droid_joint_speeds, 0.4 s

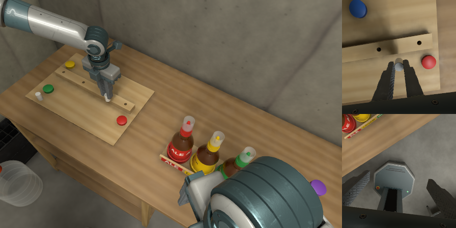R joints 105 18 -79 116 -71 97 -79, 442 -4 387, 0 0 -100, 0 -100 0, 128. L joints 67 95 -89 114 82 -69 60, 378 591 100, 0 0 -100, 63 -77 0, 19. Torso joints 787. Base. Camera 334 -5 848, 28 48 -83, 92 -37 10

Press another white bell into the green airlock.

[0.00, 0.00, 0.00, 0.00, 0.00, 0.00, 0.00, 0.00, 0.00, 0.00, 0.01, 0.01, 0.00, -0.01, 0.01, 1.00, 0.000, 0.000, 0.000, 0.000]
